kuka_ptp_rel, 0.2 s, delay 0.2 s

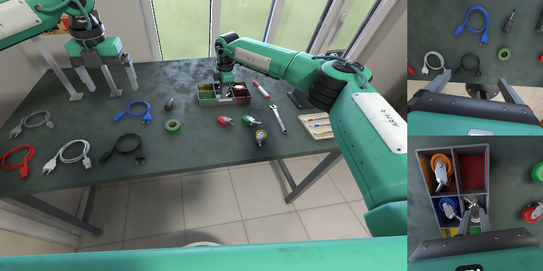R joints 89 14 -94 53 -89 86 -61, 769 -116 39, 0 0 -100, -99 -16 0, 20. L joints 106 47 -88 102 -77 101 -123, 566 234 227, 0 0 -100, 0 -100 0, 110. Torso joints 525. Camera 133 -2 512, 64 -3 -77, -4 -100 0

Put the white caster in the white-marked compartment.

R: PTP_REL {A1 1.30, A2 0.24, A3 0.46, A4 0.50, A5 0.48, A6 1.34, A7 0.22}
R: GRIP(35.0)
L: PTP_REL {A1 0.03, A2 0.05, A3 0.02, A4 0.11, A5 0.02, A6 0.00, A7 0.06}
